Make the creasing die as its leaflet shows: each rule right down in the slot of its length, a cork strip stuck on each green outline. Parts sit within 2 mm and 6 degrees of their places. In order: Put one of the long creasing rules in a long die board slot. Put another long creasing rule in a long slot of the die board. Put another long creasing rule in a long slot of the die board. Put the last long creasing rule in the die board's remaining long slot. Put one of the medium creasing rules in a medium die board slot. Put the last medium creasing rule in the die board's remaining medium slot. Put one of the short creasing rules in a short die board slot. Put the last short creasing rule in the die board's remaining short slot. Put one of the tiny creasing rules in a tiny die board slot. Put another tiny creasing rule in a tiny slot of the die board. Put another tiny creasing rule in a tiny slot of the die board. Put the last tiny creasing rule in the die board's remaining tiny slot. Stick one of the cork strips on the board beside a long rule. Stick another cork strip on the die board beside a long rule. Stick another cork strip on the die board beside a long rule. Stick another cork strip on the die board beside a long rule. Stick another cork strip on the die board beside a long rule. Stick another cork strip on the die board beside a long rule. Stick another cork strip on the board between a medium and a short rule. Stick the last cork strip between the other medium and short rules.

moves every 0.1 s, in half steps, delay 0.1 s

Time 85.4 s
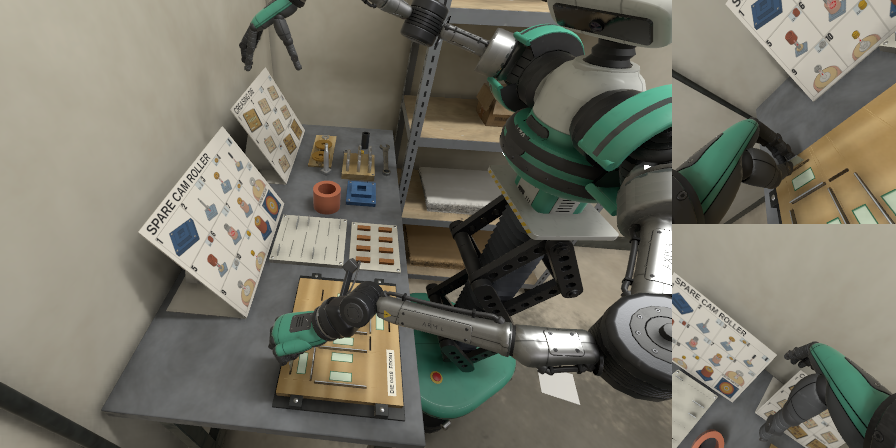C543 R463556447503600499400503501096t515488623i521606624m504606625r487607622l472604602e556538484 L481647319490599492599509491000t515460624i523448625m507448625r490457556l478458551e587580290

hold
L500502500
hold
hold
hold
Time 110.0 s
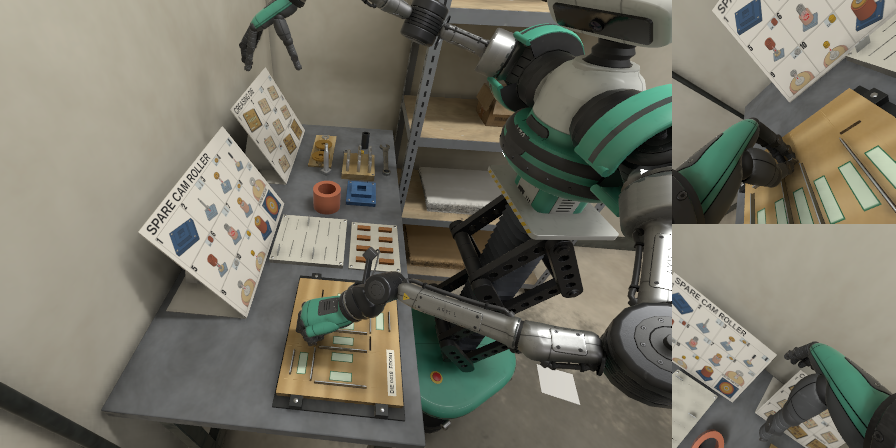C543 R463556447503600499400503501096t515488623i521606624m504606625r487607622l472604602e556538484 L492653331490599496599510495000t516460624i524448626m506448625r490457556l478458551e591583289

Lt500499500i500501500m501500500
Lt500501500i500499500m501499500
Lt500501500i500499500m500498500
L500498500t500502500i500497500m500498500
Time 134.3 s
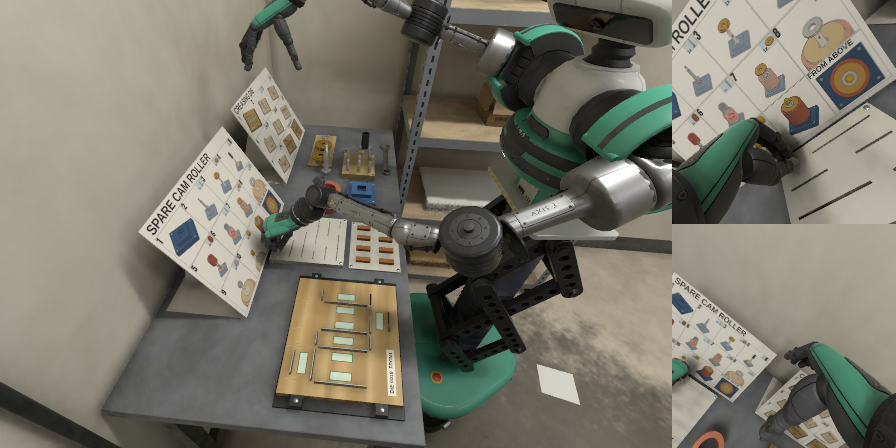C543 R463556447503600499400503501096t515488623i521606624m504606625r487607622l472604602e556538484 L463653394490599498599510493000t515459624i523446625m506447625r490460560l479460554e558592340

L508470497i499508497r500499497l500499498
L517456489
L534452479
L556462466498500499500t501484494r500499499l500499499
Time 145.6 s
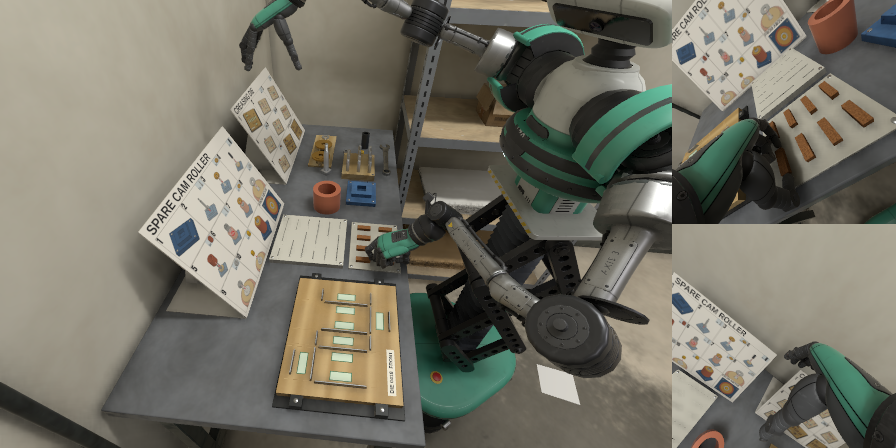C543 R463556447503600499400503501096t515488623i521606624m504606625r487607622l472604602e556539484 L537662388498600500600502492026t516481606i516425608m506456574r490460566l479461560e585601304

Li500501500
Lt500502500i500501499
Lt499499499i500503498m500500499r500500498l500500499
Lt500497499i501506498m500500497r500500497l500500497
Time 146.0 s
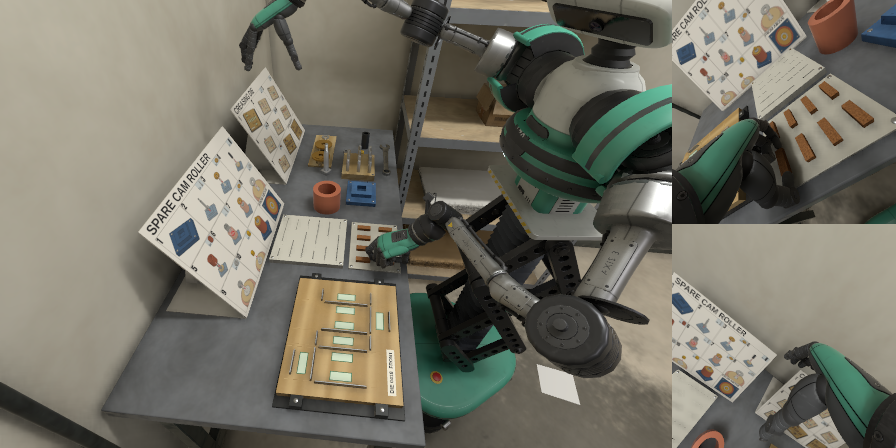C543 R463556447503600499400503501096t515488623i521606624m504606625r487607622l472604602e556539484 L537662388498600500600502492023t517480606i517427607m506456574r490460566l479461560e585601304

Lt500495499i501506499r500500497
Lt501495499i501506499m500500497r500500497l501500497
Lt501494499i501507499m500500497r500500497
Lt501493498m500500497r500500497l501499498
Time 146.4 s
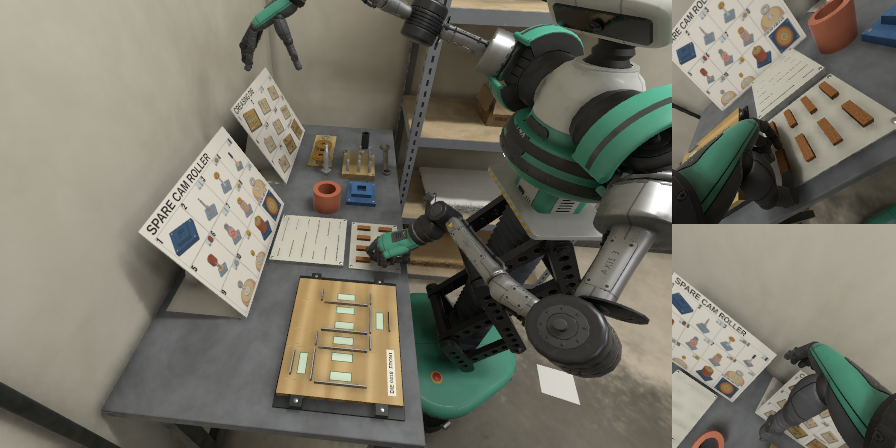C543 R463556447503600499400503501096t515488623i521606624m504606625r487607622l472604602e556539484 L537662388498600500600502492022t516479606i517429607m506456570r490460562l479461556e585601304

Li501507498m500500497r500500497l500500498
hold
Lm500500497r500499497l500500498
hold
Lm500500497l500499498
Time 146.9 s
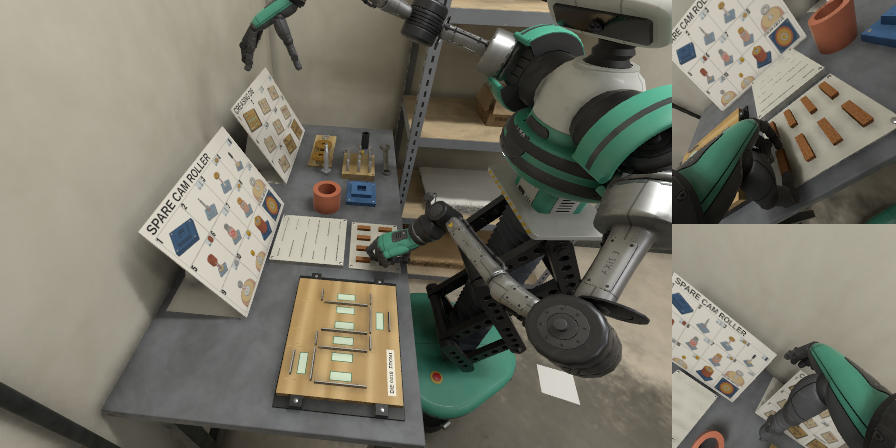C543 R463556447503600499400503501096t515488623i521606624m504606625r487607622l472604602e556539484 L537662388498600500600502492022t517479606i517429608m506456566r490460559l479460553e585600304

L500498500
L500490500m500499498r500499499l500499499
L499478497
L491460490
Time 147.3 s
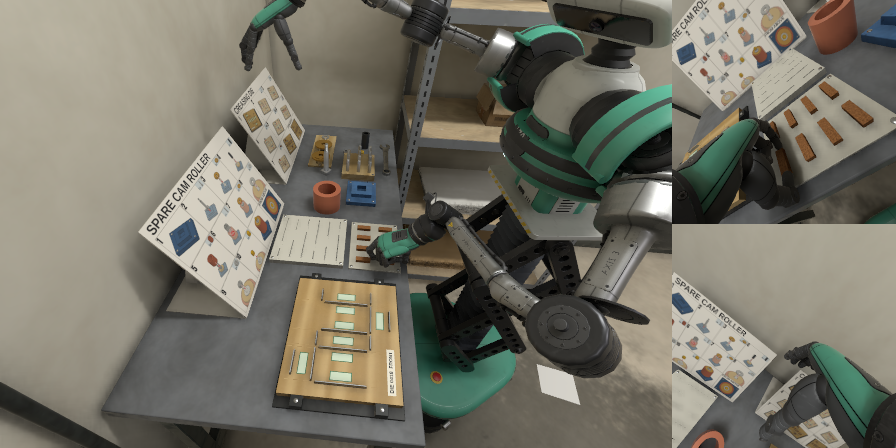C543 R463556447503600499400503501096t515488623i521606624m504606625r487607622l472604602e556539484 L537661388498600500600502492022t517479607i517429608m506456563r490459557l478459551e585600303

L480448479t500494498r499499499l500499499
L461452457e499458470
L442464439e504450463
L429480423
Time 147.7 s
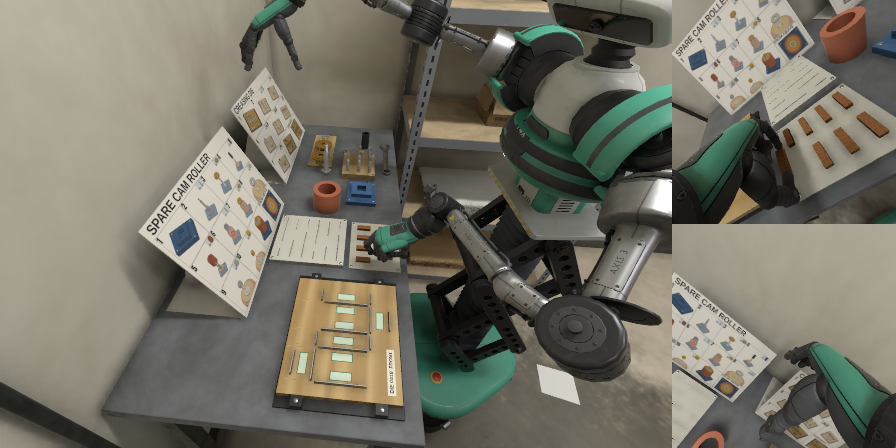C543 R463556447503600499400503501096t515488623i521606624m504606625r487607622l472604602e556538484 L533653384498600500600502492022t517479607i517429608m506455563r490458556l478458551e584595300

L424492419501498498500
L426498420
L430500426500498500500
L443506437
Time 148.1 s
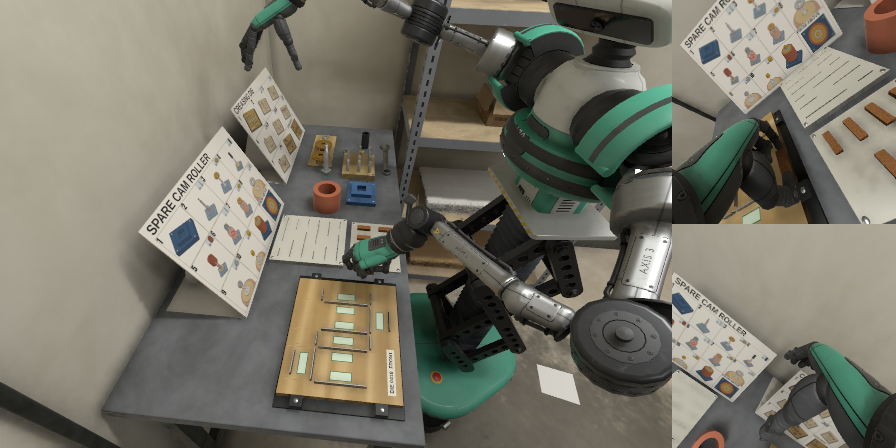C543 R463556447503600499400503501096t515488623i521606624m504606625r487607622l472604602e556538484 L518650368499600501600501493022t517479607i517429608m506455563r490458556l478458550e587587293

L455514450
L474522468
L487526484
L499524497
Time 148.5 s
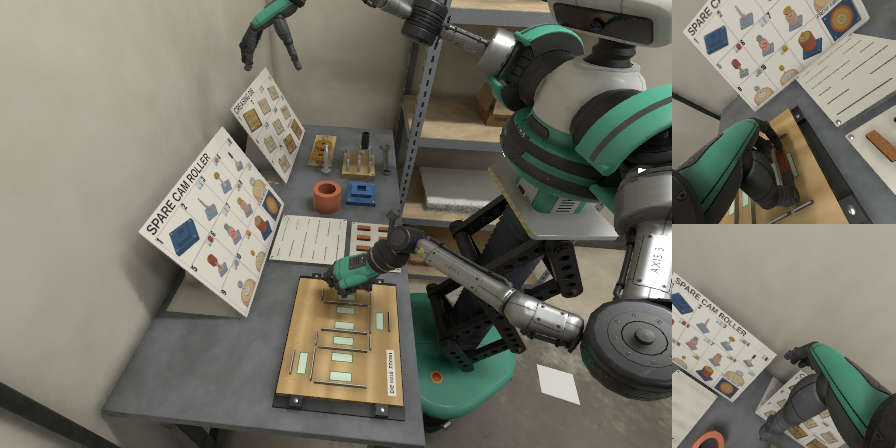C543 R463556447503600499400503501096t515488623i521606624m504606625r487607622l472604602e556538484 L509653358499600501600501493022t517479607i517429608m506455563r490458556l478458550e588585291

L500518500
L502510501
hold
hold
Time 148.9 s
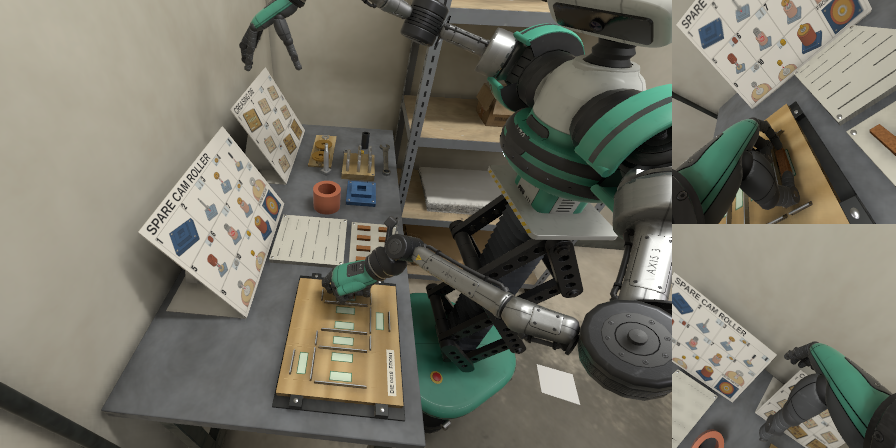C543 R463556447503600499400503501096t515488623i521606624m504606625r487607622l472604602e556538484 L508657357499600501600501493022t517479607i517429608m506455563r490458556l478458550e588587292

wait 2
L500500500
L502502501500502500500
L502504501
L502506501
L500506500
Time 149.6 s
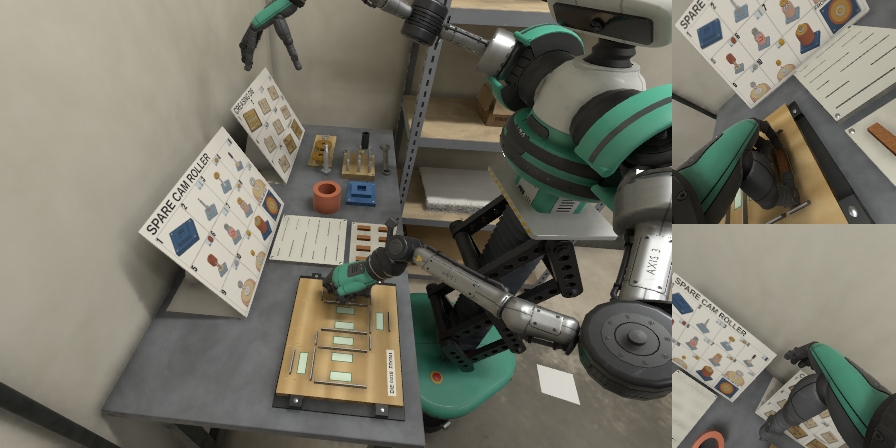C543 R463556447503600499400503501096t515488623i521606624m504606625r487607622l472604602e556538484 L509657357499600501600501492022t517479607i517429608m506455563r490458556l478458550e588587292

L500504500
L500502500
hold
hold
Lt500497499i501504499
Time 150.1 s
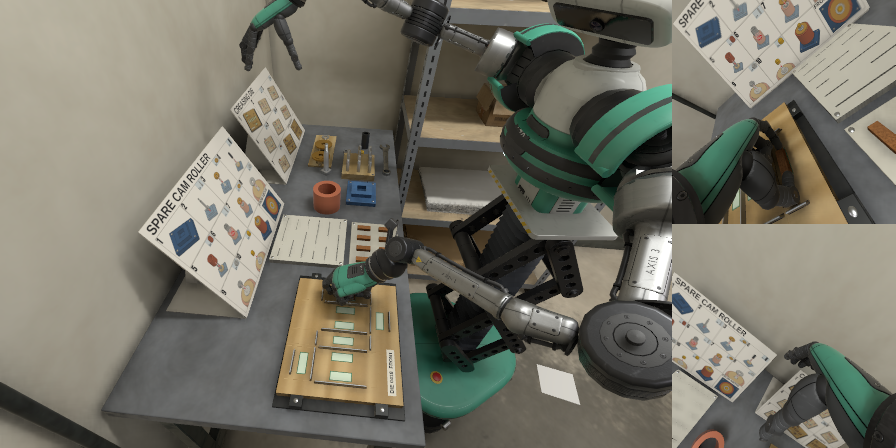C543 R463556447503600499400503501096t515488623i521606624m504606625r487607622l472604602e556538484 L509658357499600501600501492023t517479607i517428608m506455563r490458556l478458550e588587292

Lt501500500i500501500
Lt500501500i500499500
Lt500502500i500498500
Lt499503500i500498500
L500498500t498503500i500497500
Lt499504501i499495500m500501504r500500503l501501503
Lm500501506r500501503l500501503
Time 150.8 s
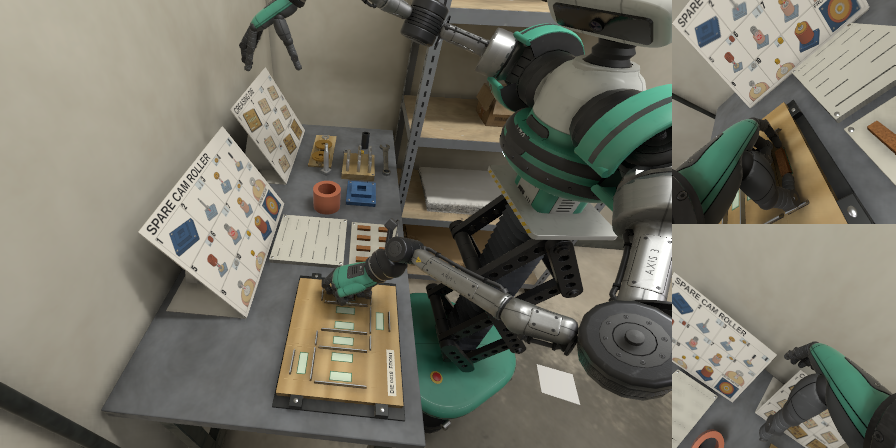C543 R463556447503600499400503501096t515488623i521606624m504606625r487607622l472604602e556538484 L509658357499600501600501492028t516483607i517425608m506455563r490458556l478458551e588587292

Lm500500506r500502507l501502506
Lm500500506l500501503
Lm500500505r500500504
Lm500501504r500500502l500500502
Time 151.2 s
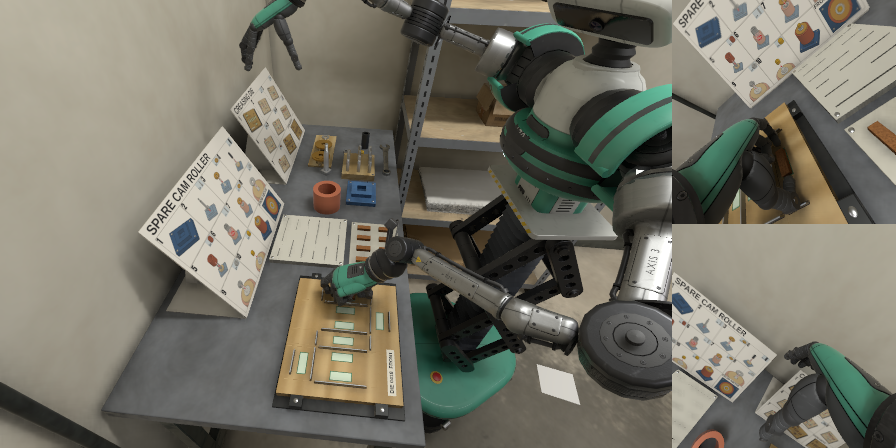C543 R463556447503600499400503501096t515488623i521606624m504606625r487607622l472604602e556538484 L509658357499600501600501492031t516485608i516422608m506456570r490460562l478460556e588587292

L500496500r500500502
L499490502498500499500m500500501r500500502
L502484501l501500501
L506482500498500495500l501500501
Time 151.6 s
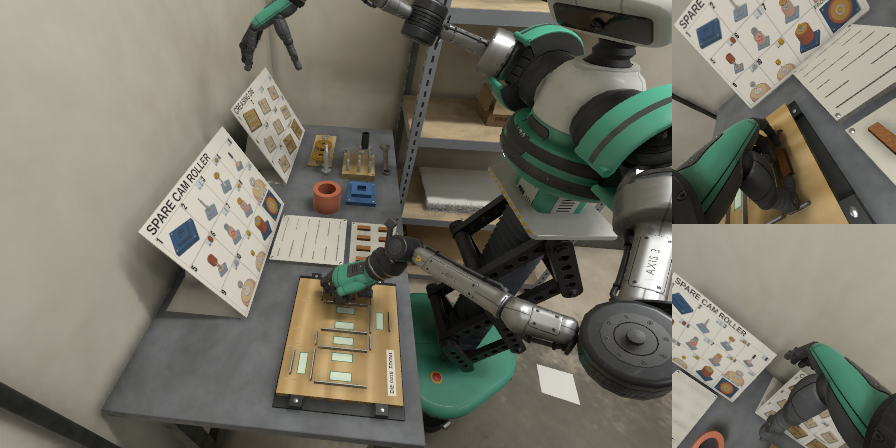C543 R463556447503600499400503501096t515488623i521606624m504606625r487607622l472604602e556538484 L509657358499600500600501492031t516485608i516422608m506457574r490460565l478460558e588587292

L516484498499500491500e498484493
L527488496498500489500l500501501e502482490
L532496495498500489500
L525504497499500491500
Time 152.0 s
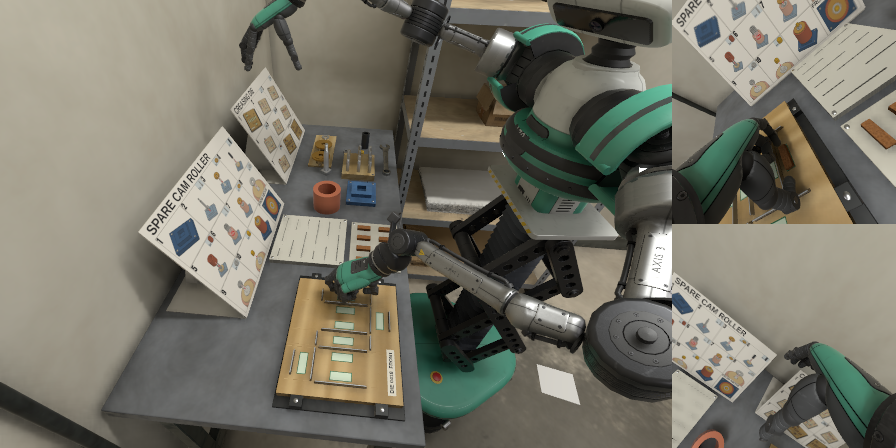C543 R463556447503600499400503501096t515488623i521606624m504606625r487607622l472604602e556538484 L513654357505600499600495492031t516485608i516422608m506456574r490460566l479461559e588584291

L515510499500500494500
L507514498
L502510501
L500506500
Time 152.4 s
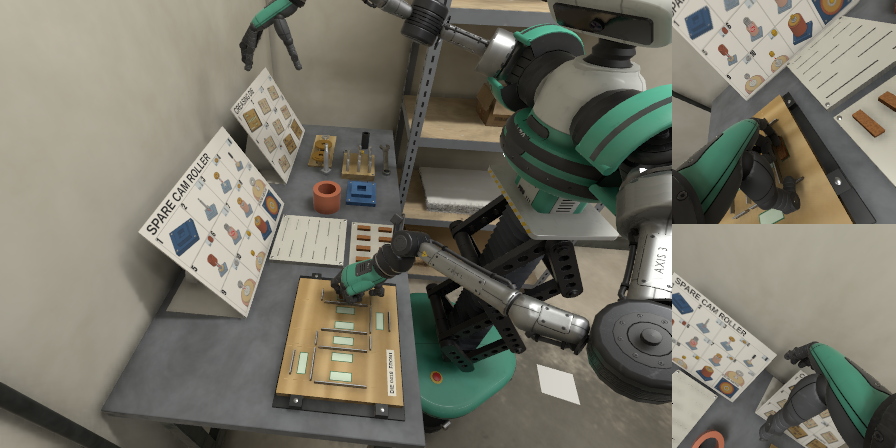C543 R463556447503600499400503501096t515488623i521606624m504606625r487607622l472604602e556538484 L515656357508600499599492492031t516485608i516422608m506456574r490460566l478461559e588584291

hold
Li500499500
hold
L502502501
L502492501
L503480503i500499501
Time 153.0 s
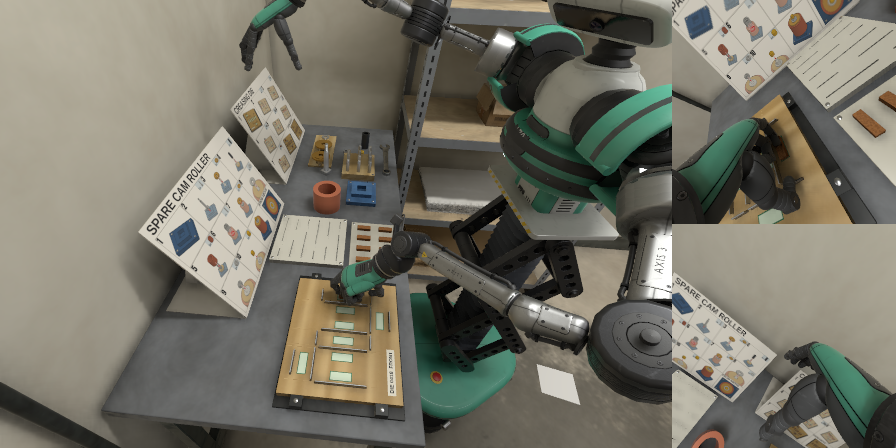C543 R463556447503600499400503501096t515488623i521606624m504606625r487607622l472604602e556538484 L515656357508600499599492492031t516485608i516422607m506456574r490460566l478461559e588584291

L506472513
L514472529
L530482557499500502500i500501500
L542492579500500504500
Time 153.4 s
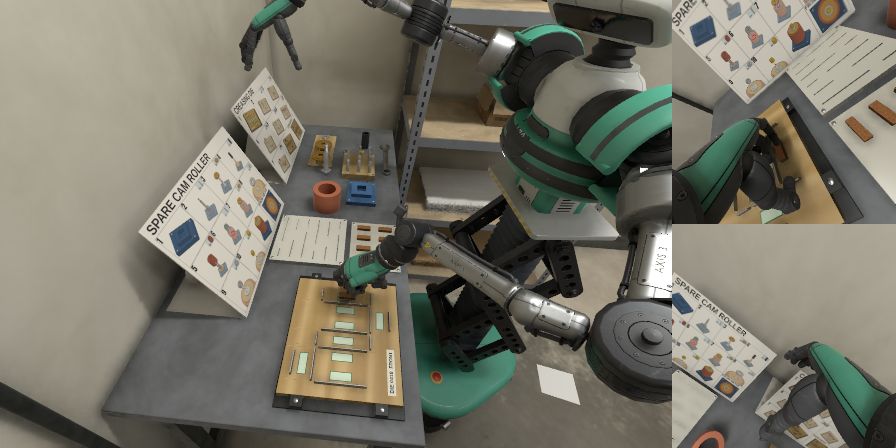C543 R463556447503600499400503501096t515488623i521606624m504606625r487607622l472604602e556538484 L518651361508600499599492492031t516485608i516421608m506456574r490460566l478461559e588584291

L553500596502500507500
L556500603501500509500e469542546
L557500606501500509500e466544555
L554500603502500507500e467548562
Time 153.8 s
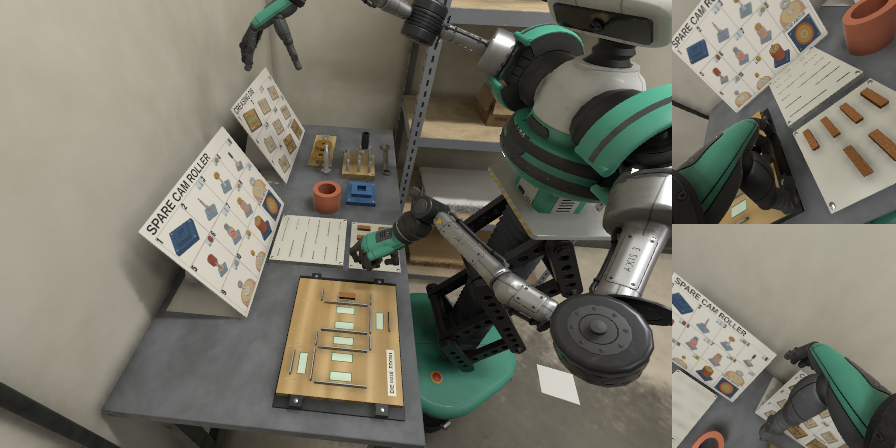C543 R463556447503600499400503501096t515488623i521606624m504606625r487607622l472604602e556538484 L528651380503600499600497493031t516485608i516422608m506456574r490460566l478461559e584591297

L549510590502500505500e474548561
L540522574500502504500e483542556
L526532549
L514534525499500502500
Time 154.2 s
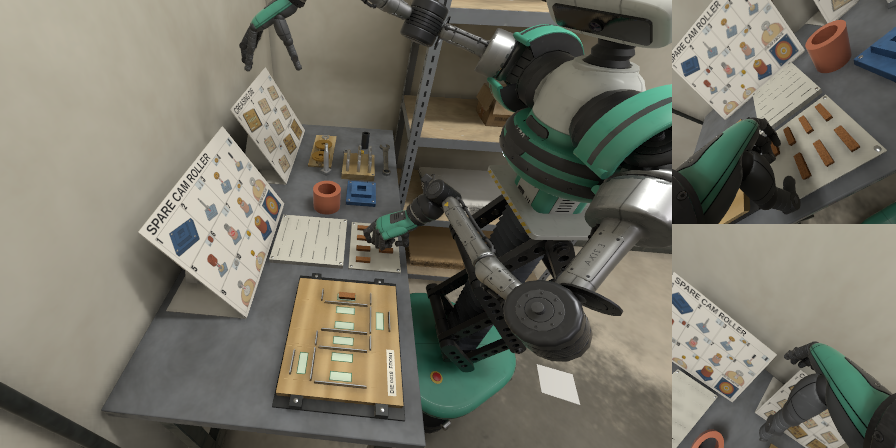C543 R463556447503600499400503501096t515488623i521606624m504606625r487607622l472604602e556539484 L536653395500600500600500492031t516485608i516422608m506456574r490460566l478461559e578600309

L506530507
L502520501
L500510500
hold
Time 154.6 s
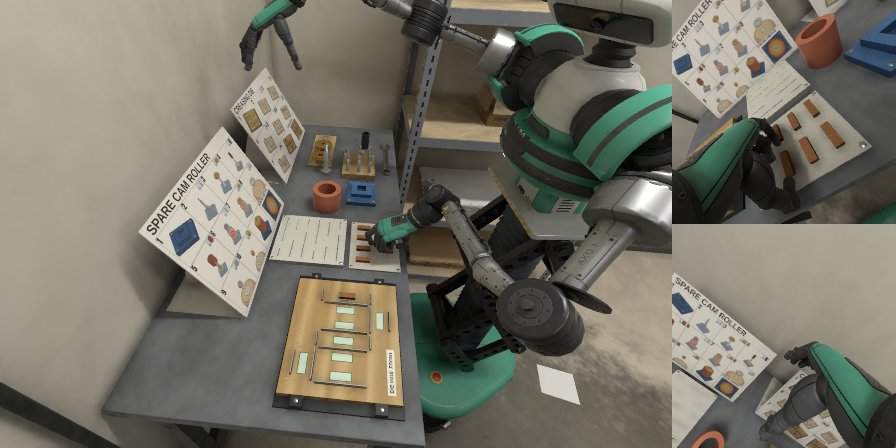C543 R463556447503600499400503501096t515488623i521606624m504606625r487607622l472604602e556538484 L537659398499600500600501492031t516485608i516422608m506456574r490460566l478461559e579603312

hold
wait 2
L500504500502502501500
L500510500
L503512499
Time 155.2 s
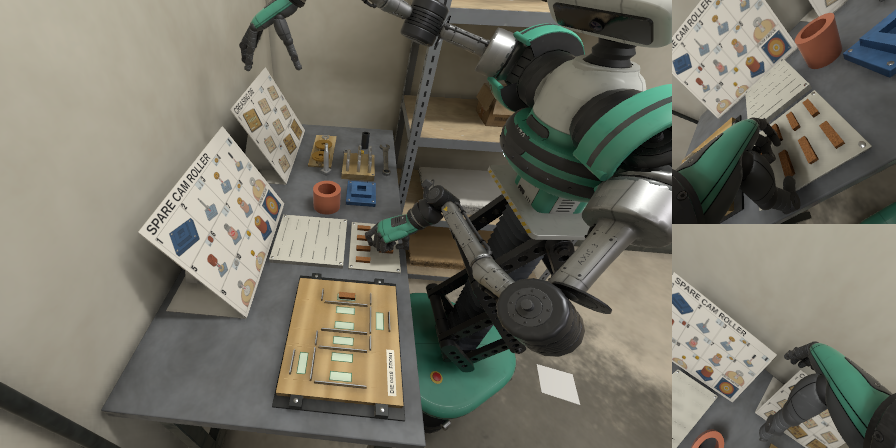C543 R463556447503600499400503501096t515488623i521606624m504606625r487607622l472604602e556538484 L537660399499600500600501492031t516485608i516422608m506456574r490460566l478461559e579603312

L503510499
L500508500
hold
hold
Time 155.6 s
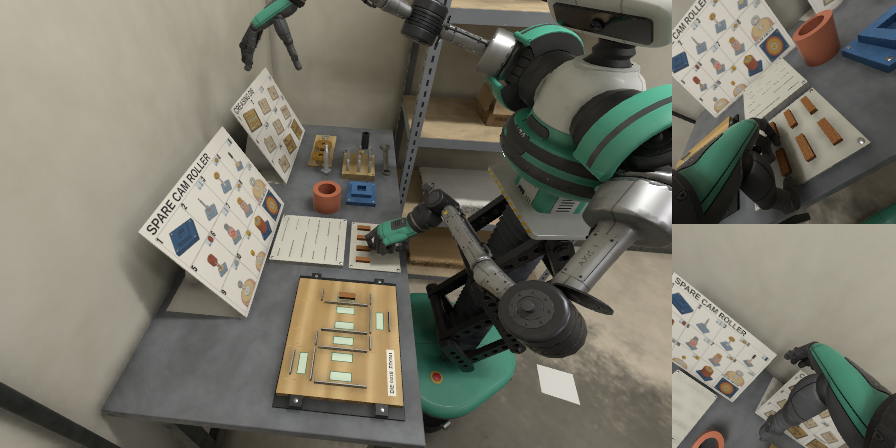C543 R463556447503600499400503501096t515488623i521606624m504606625r487607622l472604602e556538484 L538662399498600500600502492031t516485608i516422608m506456574r490460566l478461559e580604312

hold
Lt500495499i500505500
hold
Li500505500
Lt501496499i501505500
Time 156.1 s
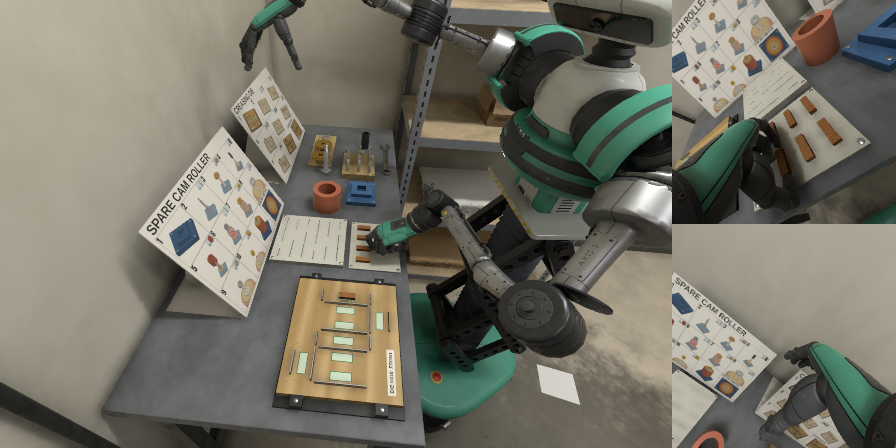C543 R463556447503600499400503501096t515488623i521606624m504606625r487607622l472604602e556538484 L538662399498600500600502492025t516481607i516426608m506456574r490460566l478461559e580604312

Lt501497500i501505500
Lt500501500i500501500
Lt499500500i500502499m500500499r500500499
Lt500497499i501505498m500500497r500500497l501499498
Lt500495499i501506498
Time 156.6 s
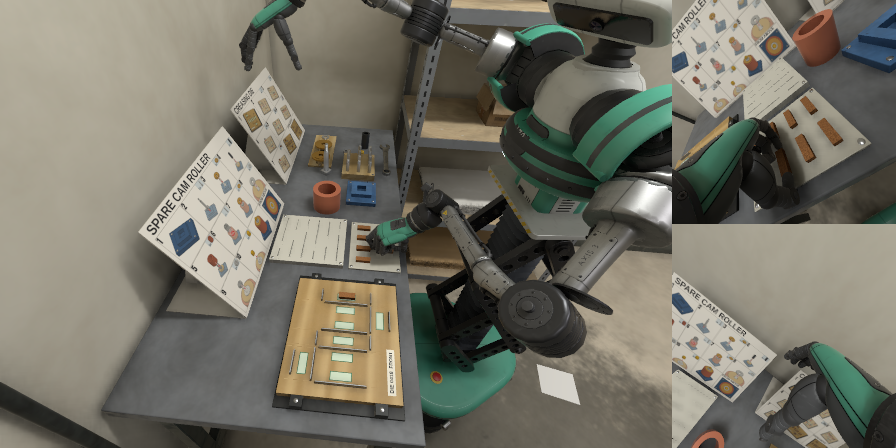C543 R463556447503600499400503501096t515488623i521606624m504606625r487607622l472604602e556538484 L537662399498600500600502492023t516480607i517428608m506456574r490460566l478461559e580604312

Lm500500497r500500497l501499497
Lt501493498i501507498m500500497r500500497
Lm500500497l500500498
Lm500500497r500500497l500500498
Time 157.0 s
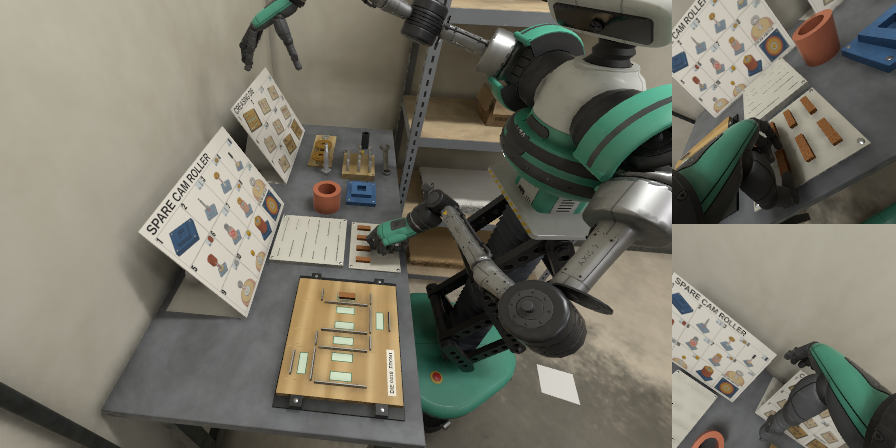C543 R463556447503600499400503501096t515488623i521606624m504606625r487607622l472604602e556538484 L538662399498600500600502492022t516479607i517429607m506456570r490460562l479460556e580604312

Lm500500497l500500498
Lm500500497r500499497l500499498
hold
Lm500499497r500499498l500499498
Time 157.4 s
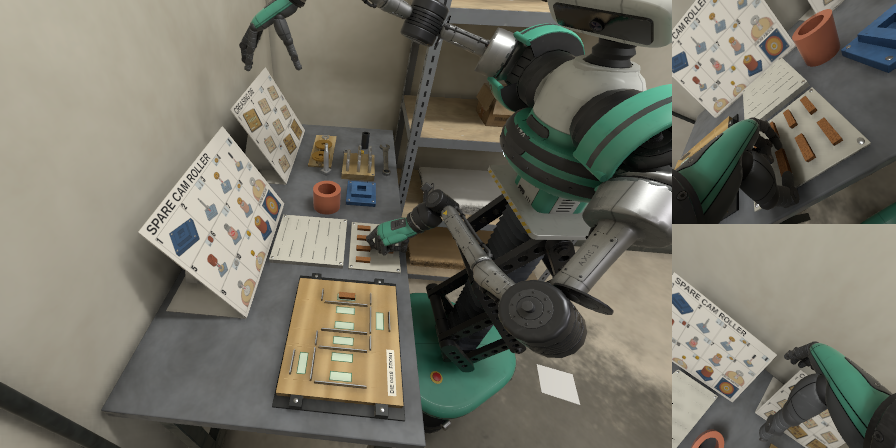C543 R463556447503600499400503501096t515488623i521606624m504606625r487607622l472604602e556538484 L538662399498600500600502492022t516479607i517429608m506456565r490459558l478459553e580604312

hold
hold
L500490500r500499499l500499499
L499476497
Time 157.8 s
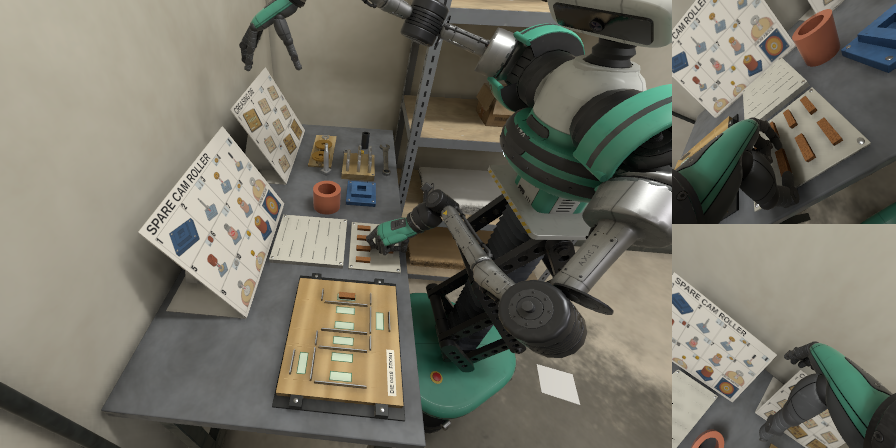C543 R463556447503600499400503501096t515488623i521606624m504606625r487607622l472604602e556538484 L538662399498600500600502492022t516479607i517429608m506455563r490459557l478459552e580604312

L491456486
L482446469e494468472
L466452444e503456454
L453466422e514450441
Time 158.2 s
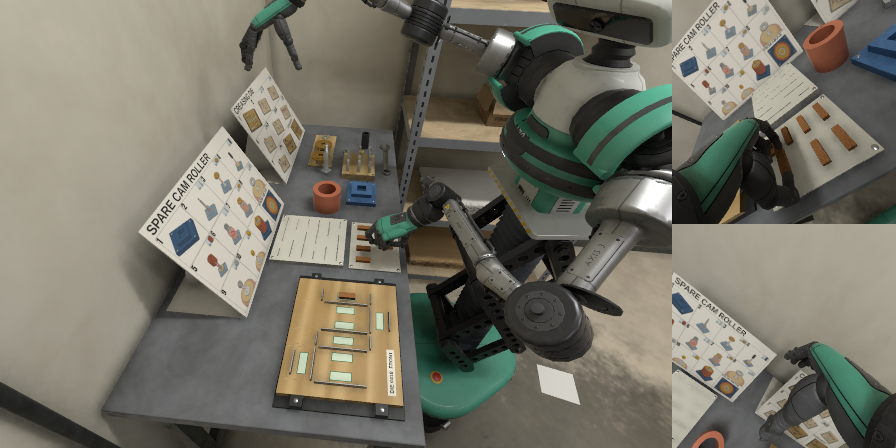C543 R463556447503600499400503501096t515488623i521606624m504606625r487607622l472604602e556538484 L535653395498600500600502491022t517479607i517429608m506455563r490458556l478458551e579601309

L443482405e527448435
L441494398500498500500e532450440
L437498396
L439500397
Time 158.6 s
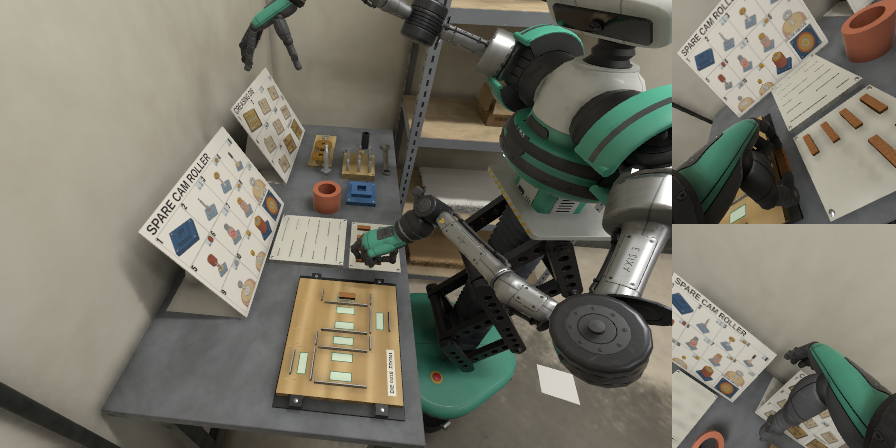C543 R463556447503600499400503501096t515488623i521606624m504606625r487607622l472604602e556539484 L524650376498600500600502492022t517479607i517429608m506455563r490458556l478458551e583590297

L440498400
L444500405
L452504419501498498500
L461512434
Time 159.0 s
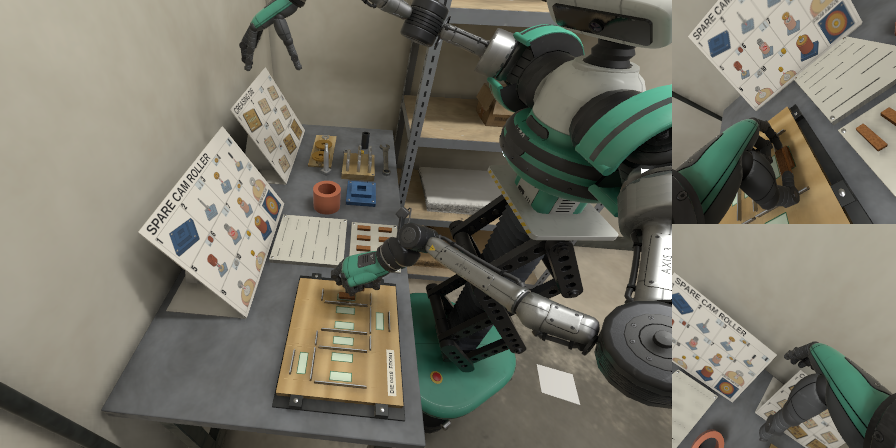C543 R463556447503600499400503501096t515488623i521606624m504606625r487607622l472604602e556539484 L512650356498600500600502492022t517479607i517429608m506455563r490458556l478458551e590583289

L475520458500500500500
L489528479
L498526495
L500520500
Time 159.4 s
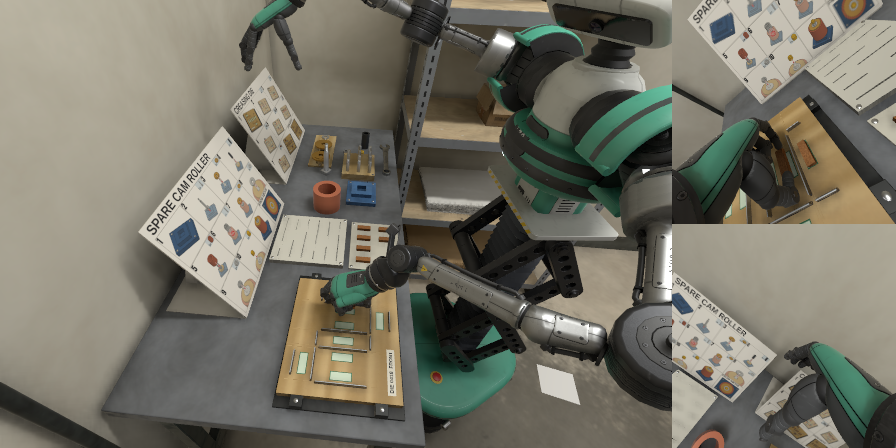C543 R463556447503600499400503501096t515488623i521606624m504606625r487607622l472604602e556539484 L508654349499600501600501493022t517479607i517429608m506455563r490458556l478458551e591582288

hold
hold
hold
L500500500
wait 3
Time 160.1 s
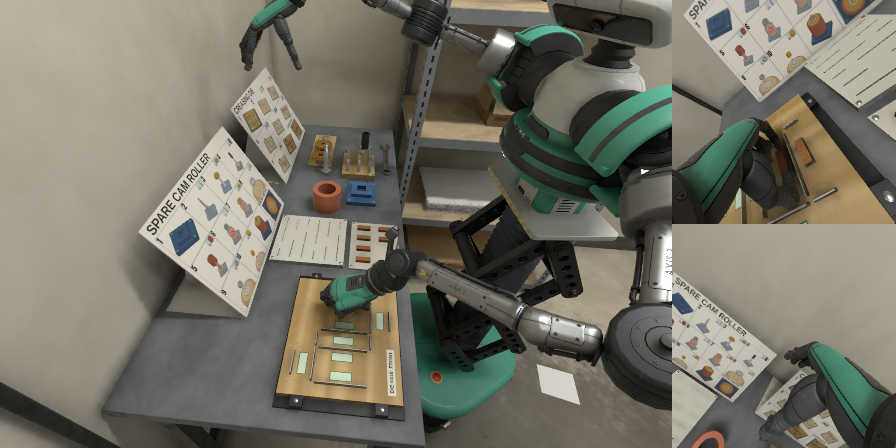C543 R463556447503600499400503501096t515488623i521606624m504606625r487607622l472604602e556539484 L508657349499600501600501493022t517479607i517429608m506455563r490458556l478458551e591583289

L500502500
L500504500
L500504500499502497500
L500504500
L498504499500500500500
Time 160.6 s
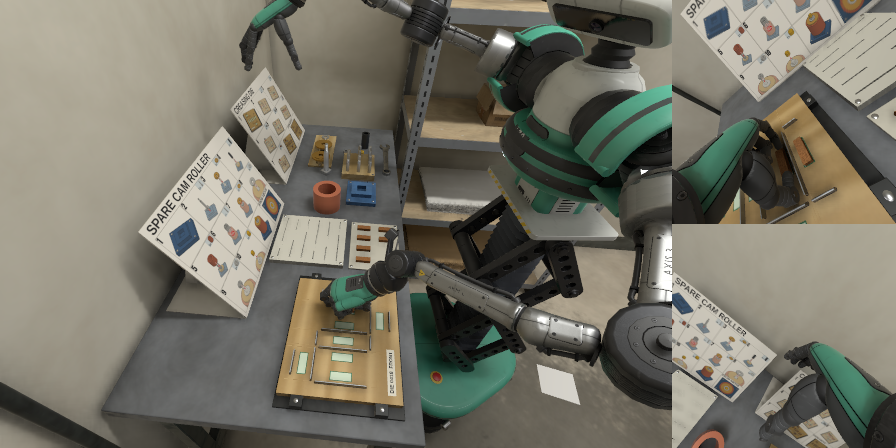C543 R463556447503600499400503501096t515488623i521606624m504606625r487607622l472604602e556539484 L508657349500600500600500492022t517479607i517429608m506455563r490458556l478458551e591583289

L501506498
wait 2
Lt500495499i501506499r500499500
L500500500t500498500i500502500
Lt500501500i500499500r500501500
Lt500502500r500501500
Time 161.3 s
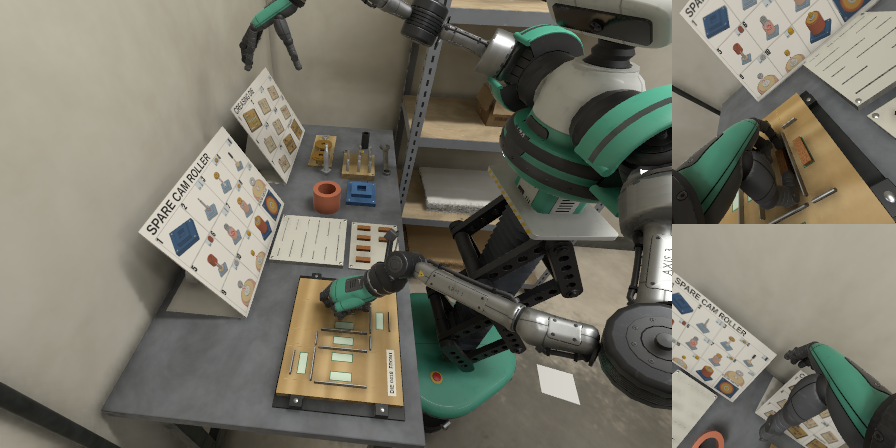C543 R463556447503600499400503501096t515488623i521606624m504606625r487607622l472604602e556539484 L508658349499600500600501492023t517479607i517428608m506455563r490457556l478458551e591583289

Lt500502500i500498500
Lt498503500i500497500
Lt499505501i499494500m500500502r500500501l500501501
Lt500503500m500501506r500502503l501502504
Lm500500506r500501506l500501503
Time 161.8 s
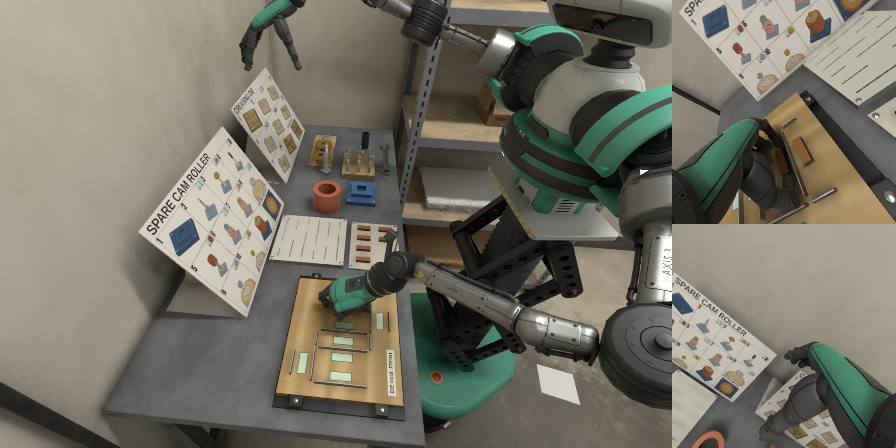C543 R463556447503600499400503501096t515488623i521606624m504606625r487607622l472604602e556539484 L508658348499600500600501492030t516484607i516423608m506455564r490458557l478459552e591583289

Lm500500506l501502505
Lm500500505r500500503
L500498500m500501504r500500502l501501504
L500496500r500500502l500500502
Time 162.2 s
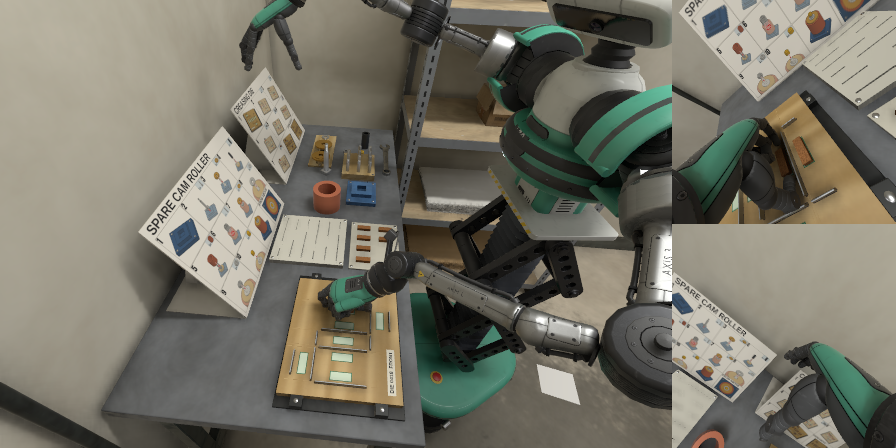C543 R463556447503600499400503501096t515488623i521606624m504606625r487607622l472604602e556539484 L508658348499600500600501492031t516484607i516421608m506456572r490460563l479461557e591583289

L503492499497500501500m500500501r500500502l500500502
L503488499m500500501r500500502
L504484500499500497500
L509482499498500493500
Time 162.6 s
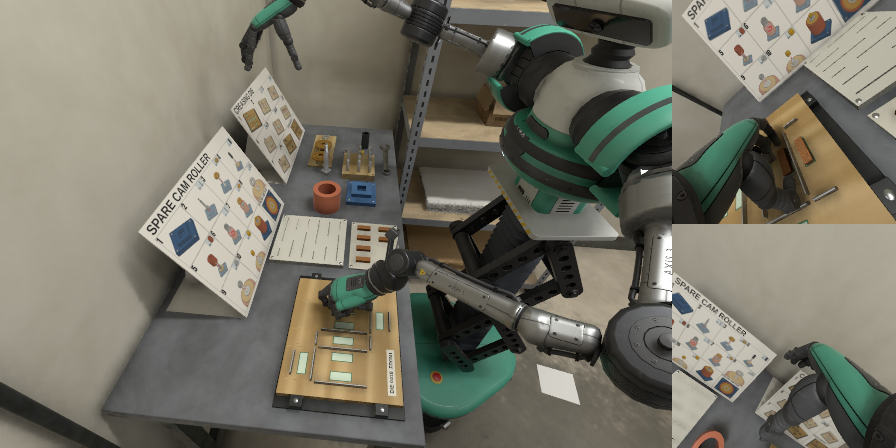C543 R463556447503600499400503501096t515488623i521606624m504606625r487607622l472604602e556539484 L508656348499600499600501492031t516484607i516421608m506457574r490460565l479461560e591583289

L520486497498500489500e500482494
L531492497498500489500
L529500496500500489500
L522508498499500491500
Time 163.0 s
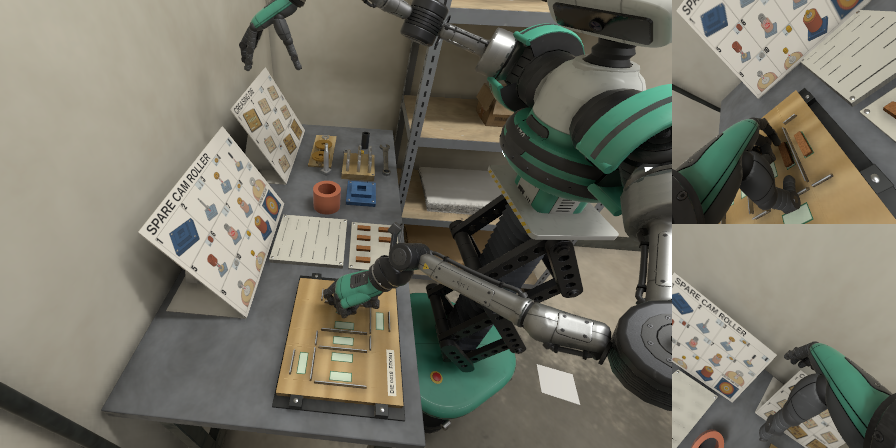C543 R463556447503600499400503501096t515488623i521606624m504606625r487607622l472604602e556538484 L512654348505600498600495492031t516484607i516421608m506457574r490459566l479461560e591580288

L511512498
L504512500
L500508500
hold
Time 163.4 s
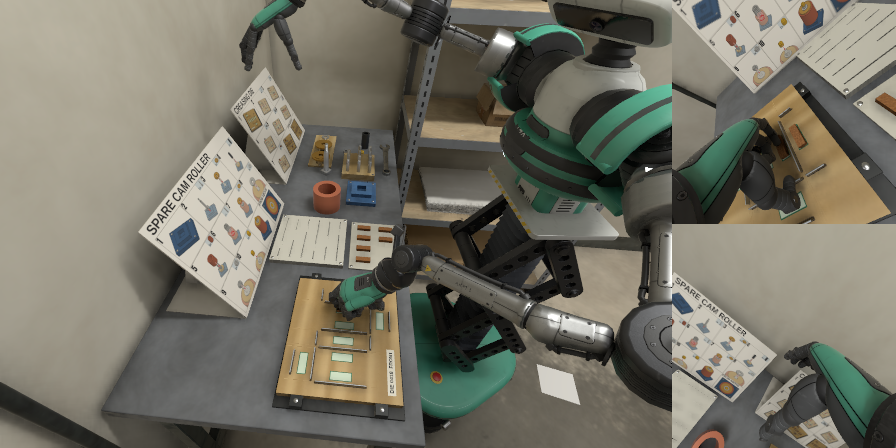C543 R463556447503600499400503501096t515488623i521606624m504606625r487607622l472604602e556538484 L515656347509600498599491492030t516484607i516422607m506457574r490459566l479461560e592580287

Li500500501
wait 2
L502494501
L503484503
L506474513i500499501
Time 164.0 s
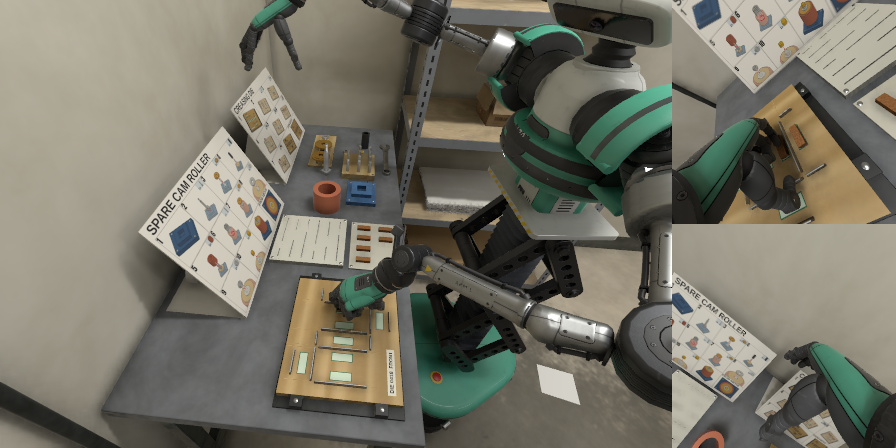C543 R463556447503600499400503501096t515488623i521606624m504606625r487607622l472604602e556538484 L515655348509600498599491492030t516484607i516422608m506457574r490459566l479461560e592580287

L509470527i500499500
L520478553501500503500i500500499
L529490574
L537500594500500504500
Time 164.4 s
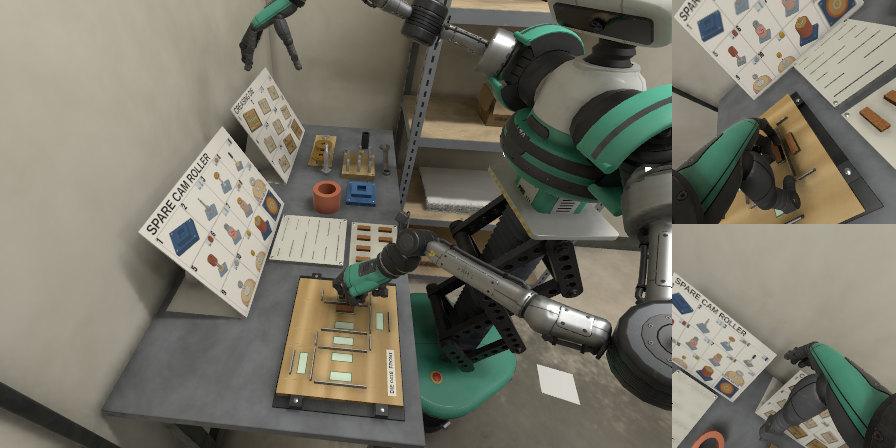C543 R463556447503600499400503501096t515488623i521606624m504606625r487607622l472604602e556538484 L518651355508600499599492492030t516484607i516421607m506457574r490459566l479461560e591580288

L539500603500500504500e461536539
L543500609502500505500
L544500607502500507500
L544502607500500506500
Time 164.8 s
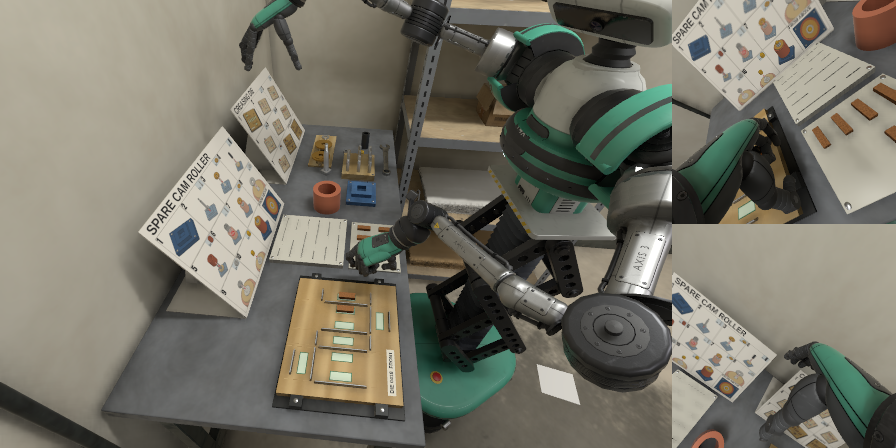C543 R463556447503600499400503501096t515488623i521606624m504606625r487607622l472604602e556538484 L525651375504600499600496493030t516484607i516422607m506457574r490459566l479461560e584587295

L542500607500500506500e459548572
L540500606500500504500e460544577
L540502601500500504500e465542579
L535512587500500504500
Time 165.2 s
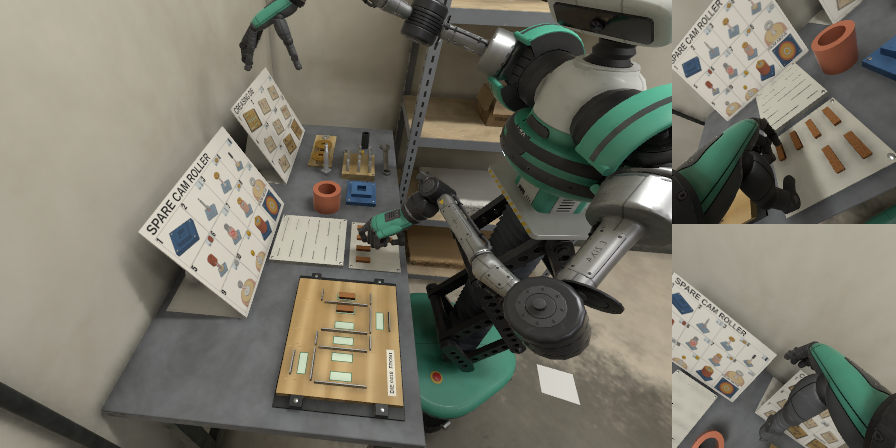C543 R463556447503600500400503501096t515488623i521606624m504606625r487607622l472604602e556538484 L533651397501600499600499493030t516484607i516422607m506457574r490459566l479461560e576597309

L527522568
L518532541501500503500
L509534521
L504528506
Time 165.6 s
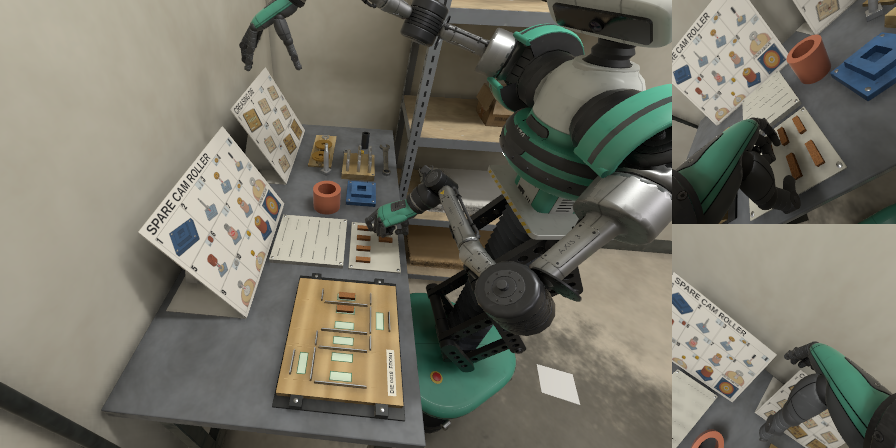C543 R463556447503600499400503501096t515488623i521606624m504606625r487607622l472604602e556538484 L538656409498600499600502493030t516484607i516422607m506457574r490459566l479461560e573604321

L500518500
L500510500
hold
L502500501
